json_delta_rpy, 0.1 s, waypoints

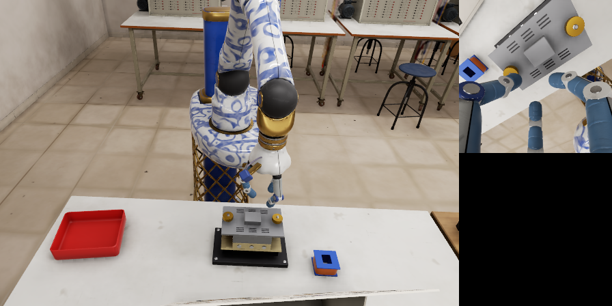R 499 -4 179, -1 0 -100, -98 -18 1, 39, tips 0 -27 147, 24 13 147, -24 14 147. Base. Camera 1026 -203 703, -79 16 -59, 18 98 3

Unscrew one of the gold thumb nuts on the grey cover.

{"arm": {"position": {"x": 21.7, "y": 17.9, "z": -11.5}, "rotation": {"roll": 0.0, "pitch": -0.1, "yaw": -14.1}, "thumb": {"thumb_x": 0.0, "thumb_y": 0.2, "thumb_z": 0.0}, "index": {"index_x": -0.4, "index_y": -0.3, "index_z": -0.2}, "middle": {"middle_x": 0.5, "middle_y": -0.8, "middle_z": -0.1}}, "base": {"forward": -0.7, "left": 0.6, "turn_left": 0.0}}
